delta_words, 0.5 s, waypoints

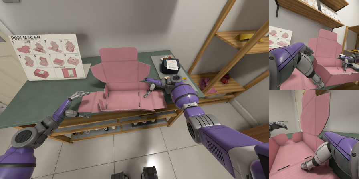R 45 495 385, -69 66 -31, -65 -37 66, 82, tips 31 1 125, 20 100 125, 4 97 125, -12 94 122. L -237 419 234, 77 51 39, 12 49 -86, 96, tips 15 12 123, 21 -106 124, 4 -107 125, -13 -107 122. Base. Head -9 52. Camera 1269, 0 78 62, 100 0 0

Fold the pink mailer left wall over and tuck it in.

R down 7 near 2 tipaway 1 open 6t484494499i501498501m500500500r500500500 L left 38 down 15 away 36 tipnear 19 ccw 3 tipleft 25t500500500i500500500m501500500 B500500500
